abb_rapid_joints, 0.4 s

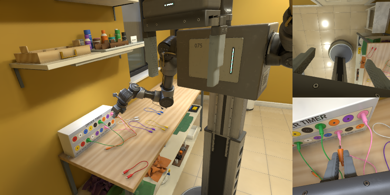R joints -18 14 53 120 -56 -85 91, 244 -625 172, 14 -57 -81, -98 -22 -1, 11. L joints 139 -1 -133 66 -77 61 143, 574 129 641, 0 0 -100, 0 -100 0, 110. Torso joints 931. Base. Camera 819 290 717, -65 -66 -38, -69 72 -8
T_ROB_R: MoveAbsJ [-18.3,13.7,52.8,119.7,-56.2,-84.8,90.9], vmax, fine, tool0;
T_ROB_R: g_MoveTo 11.4;
T_ROB_L: MoveAbsJ [138.5,-0.6,-133.1,65.6,-77.4,60.6,143.4], vmax, fine, tool0;
T_ROB_L: g_MoveTo 110.0;
Set_torso [931.3];
Set_base [0.0,0.0,0.0];

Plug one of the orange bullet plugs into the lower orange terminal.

T_ROB_R: MoveAbsJ [-42.5,21.0,42.9,115.7,-24.4,-65.9,83.4], vmax, fine, tool0;
T_ROB_R: g_MoveTo 0.0;
T_ROB_L: MoveAbsJ [138.3,-0.7,-133.6,65.1,-77.2,60.9,143.0], vmax, fine, tool0;
